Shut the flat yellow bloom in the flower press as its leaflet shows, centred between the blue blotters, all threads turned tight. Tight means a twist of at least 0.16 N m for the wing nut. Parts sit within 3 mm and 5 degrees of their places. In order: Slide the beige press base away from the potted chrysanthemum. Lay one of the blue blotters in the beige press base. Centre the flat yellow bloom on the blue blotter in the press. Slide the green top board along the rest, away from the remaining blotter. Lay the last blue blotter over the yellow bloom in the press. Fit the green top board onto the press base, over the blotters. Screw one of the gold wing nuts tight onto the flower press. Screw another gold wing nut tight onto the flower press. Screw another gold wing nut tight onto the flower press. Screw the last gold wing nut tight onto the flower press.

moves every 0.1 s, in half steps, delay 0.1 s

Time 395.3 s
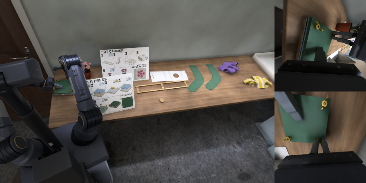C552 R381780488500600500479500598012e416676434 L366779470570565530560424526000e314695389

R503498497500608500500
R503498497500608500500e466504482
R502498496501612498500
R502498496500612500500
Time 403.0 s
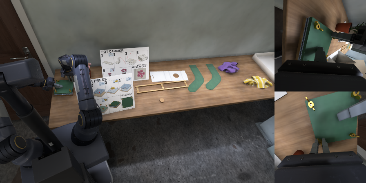C552 R381780488500600500401500511012e424678439 L366779470570565530560424526000e314695389

R501498498500610500500
R501498498500612500500e466496482
R501498498500610500500
R501498498500612500500
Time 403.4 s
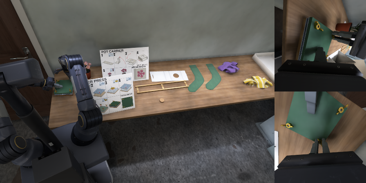C552 R381780488500600500441500581012e419676435 L366779470570565530560424526000e314695389

R501498498500610500500
R502498496501610498500
R502498496501610498500
R502498496500612500500
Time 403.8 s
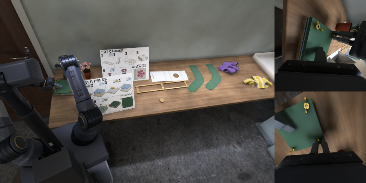C552 R381780488500600500521500598012e412676432 L366779470570565530560424526000e314695389

R502498496500608500500
R502498496500610500500
R502498496500610500500e465510484
R502498496500610500500
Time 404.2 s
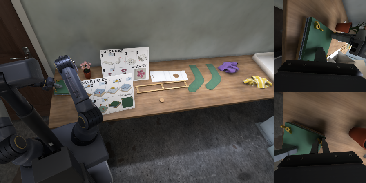C552 R381780488500600500587500549012e407676429 L366779470570565530560424526000e314695389

R502498496500612500500
R502498496500612500500
R502498496500612500500
R502498496500612500500
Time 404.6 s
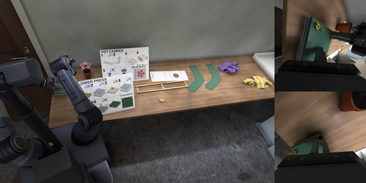C552 R381780488500600500595500469012e400678425 L366779470570565530560424526000e314695389

R501498498500610500500
R501498498500612500500e468522483
R499498497500610500500
R499498497500610500500
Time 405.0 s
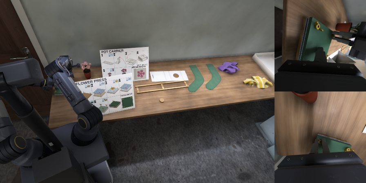C552 R381780488500600500540500408012e395681422 L366779470570565530560424526000e314695389

R501498498500608500500
R501498498500610500500
R501498498500612500500
R501498498500612500500
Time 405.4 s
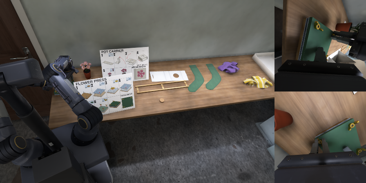C552 R381780488500600500459500409012e390684419 L366779470570565530560424526000e314695389

R501498498500612500500
R501498498500602500531e481524489
R501498498500566500500
hold
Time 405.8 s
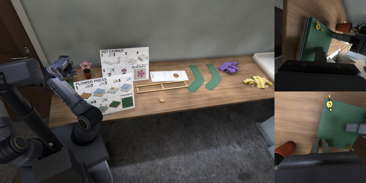C552 R381780488500600500405500467012e386688417 L366779470570565530560424526000e314695389

hold
hold
hold
R501500498500492500500
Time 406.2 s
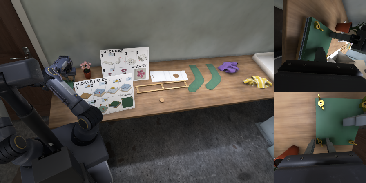C552 R381780488500600500403500477043e385689416 L366779470570565530560424526000e314695389

R501500498500454500500
R503500499500412500500
R503498499500394500500
R501498498500392500500
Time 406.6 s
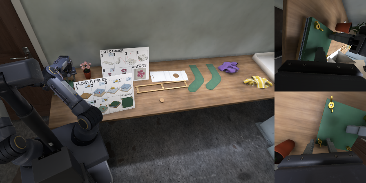C552 R381780488500600500416500445043e387687417 L366779470570565530560424526000e314695390

R500498500500388500500e516488509
R503498499500390500500
R503498499500388500500
R501498498500392500500
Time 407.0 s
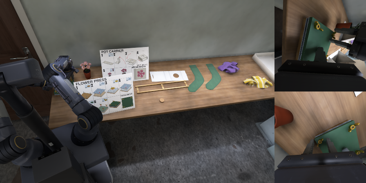C552 R381780488500600500485500401043e391684420 L366779470570565530560424526000e314695390

R501498498500392500500
R501498498500390500500
R501500498500390500500e522492514
R503500499500390500500
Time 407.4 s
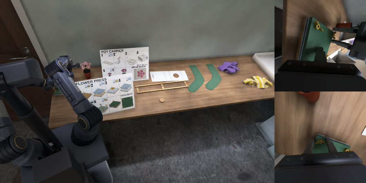C552 R381780488500600500563500422043e397680423 L366779470570565530560424526000e314695390

R501498498500388500500
R501498498500390500500
R501498498498390499500
R501498498498388499500e523500517
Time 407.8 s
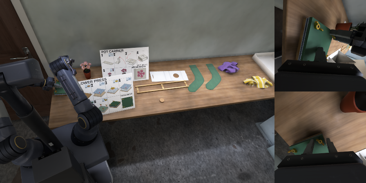C552 R381780488500600501600500494043e402677426 L366779470570565530560424526000e314695389

R501498498500390500500
R501498498500390500500
R501500498500390500500
R500500500500388500500
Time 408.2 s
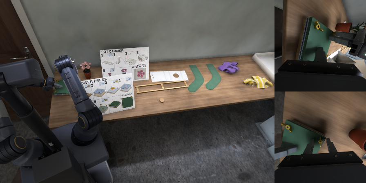C552 R381780488500600500571500570043e408676429 L366779470570565530560424526000e314695389

R500498500500390500500
R501498498500390500500
R501498498500392500500e520504514
R501498498500390500500
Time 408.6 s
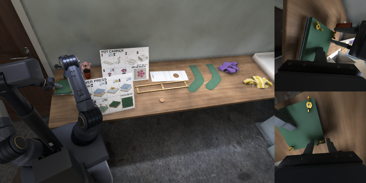C552 R381780488500600500495500600043e415676433 L366779470570565530560424526000e314695389

R501498498500388500500
R503500499500390500500
R501500498500390500500
R501500498500388500500
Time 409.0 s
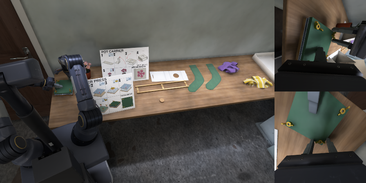C552 R381780488500600500423500564043e420677436 L366779470570565530560424526000e314695389

R501498498500390500500
R501498498500398500500
R501498498500436500500
hold
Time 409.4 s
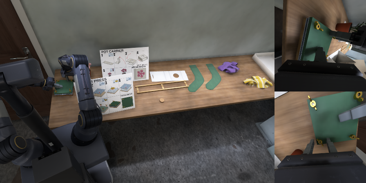C552 R381780488500600500401500486043e426679439 L366779470570565530560424526000e314695389

hold
R499500497500500500460
R499500497500500500460
R501498498500500500460
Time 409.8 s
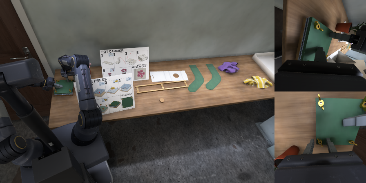C552 R381780488500600500403500477043e427679440 L366779470570565530560424526000e314695389

hold
R501498498500500500471
hold
hold
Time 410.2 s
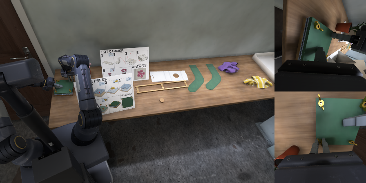C552 R381780488500600500403500477012e427679440 L366779470570565530560424526000e314695389

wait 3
R501500498500546500500e484498493
R501500498500590500500
R501500498500606500500
R501500498500608500500
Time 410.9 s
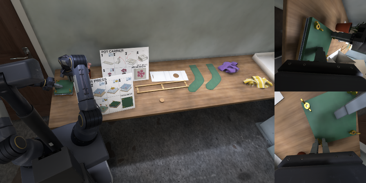C552 R381780488500600500402500520012e424678438 L366779470570565530560424526000e314695389

R501500498500608500500
R501500498500606500500
R501500498500608500500
R501500498500608500500e468498483
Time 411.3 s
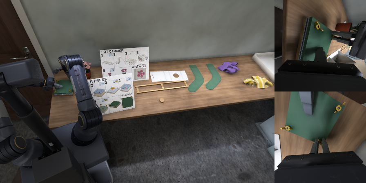C552 R381780488500600500447500585012e419677436 L366779470570565530560424526000e314695389

R501500498500608500500
R501500498501606498500
R502500496501610498500
R502500496500608500500
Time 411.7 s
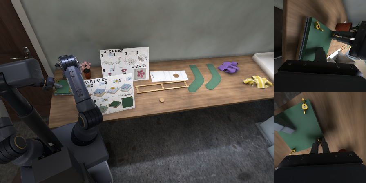C552 R381780488500600500526500597012e413676432 L366779470570565530560424526000e314695389

R502500496500608500500
R502500496501606498500
R502500496500608500500
R502500496500608500500e466510482
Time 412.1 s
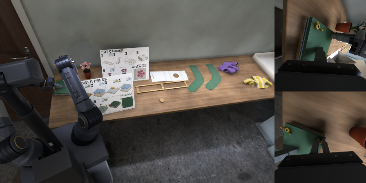C552 R381780488500600500588500548012e407676429 L366779470570565530560424526000e314695389

R502500496500608500500
R502500496500608500500
R502500496500606500500
R500500496500608500500
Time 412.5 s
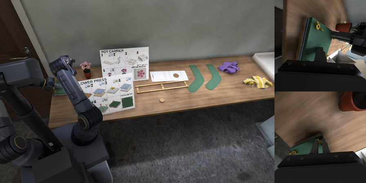C552 R381780488500600500595500468012e401678425 L366779470570565530560424526000e314695390

R500500496500608500500
R500500496500606500500
R499500497500608500500
R499500497500608500500e472522485
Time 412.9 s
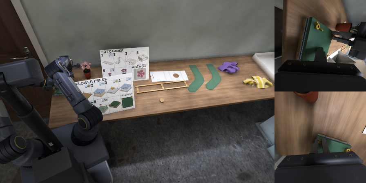C552 R381780488500600500542500409012e396680422 L366779470570565530560424526000e314695389

R499500497500608500500
R499500497500604500500
R499500497500608500500
R499500497500604500500
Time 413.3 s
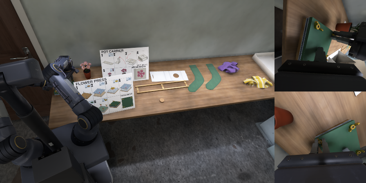C552 R381780488500600500462500407012e390684420 L366779470570565530560424526000e314695390

R501498498500578500500
R501498498500556500500e487516494
R501498498500544500500
R501498498500540500500
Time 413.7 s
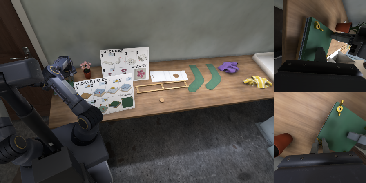C552 R381780488500600500420500439012e387687418 L366779470570565530560424526000e314695390

R501498498500530500500
R501498498500498500500 L501498498500500500500
hold
hold
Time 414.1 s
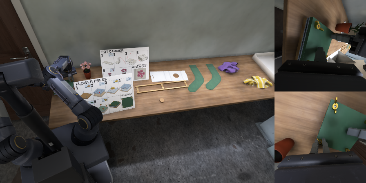C552 R381780488500600500415500448012e387688417 L366779470570565530560424526000e313695389

hold
hold
R501498498500498500531
hold
hold
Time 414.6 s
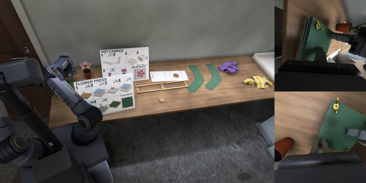C552 R381780488500600500415500447012e387687417 L366779470570565530560424526000e314695389

hold
hold
hold
hold
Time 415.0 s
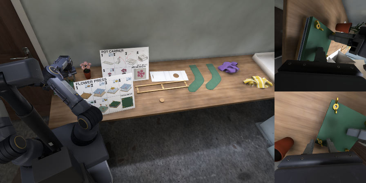C552 R381780488500600500415500447043e387687417 L366779470570565530560424526000e314695389

R503496499 L501498498
R503492499 L501496498
R501478498502500501500 L499488497
R501464498 L495478496
R501450498505502502500 L489464491501500503500
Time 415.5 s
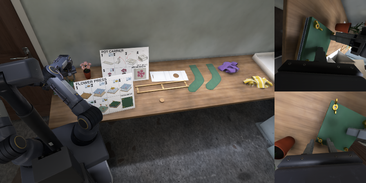C552 R381777488500600500416500446043e387686417 L366778470570565530560424526000e313694389

R501440498510502507500 L482452485502498505540
R501434498516500509500 L471442476506494516540
R500432500519498511500 L460436462509492528540
R500432500521500512500e507452459 L449434448512490536540
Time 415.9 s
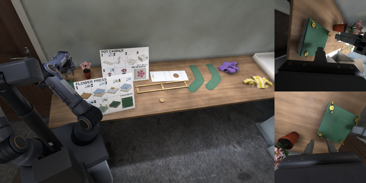C552 R381764488494599509415500447043e389676411 L360767466563570534565429525003e312683384

R501430498521500512500 L436436438514486542533
R502436496520500509500 L436448433514486542500
R502442496517500510500 L441458436513488539500
R503458499514500508500 L456472452509490528500
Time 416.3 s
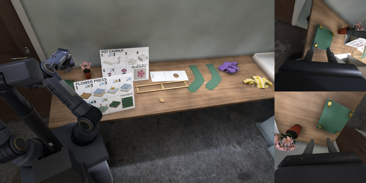C552 R381750488486596524415501447043e391665402 L347754452536581547582448526044e317659367

R502472501509500504500 L473484468507494519500
R501488498504500502500 L487496485502498510500
hold
R501498498 L501498498
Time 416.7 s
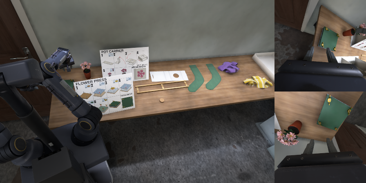C552 R381745488483594530415501447043e394660398 L341752447524582552586458527044e322650358

hold
hold
hold
hold
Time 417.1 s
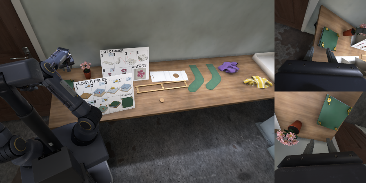C552 R381745488483594530415501447043e394660398 L341751447524582552586458527044e322650358

hold
hold
hold
hold
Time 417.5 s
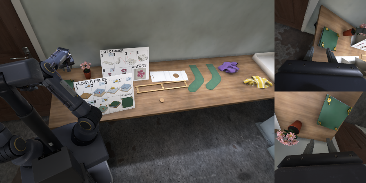C552 R381745488483594530415501447043e394660398 L341751447524582552586458527044e322650358

done
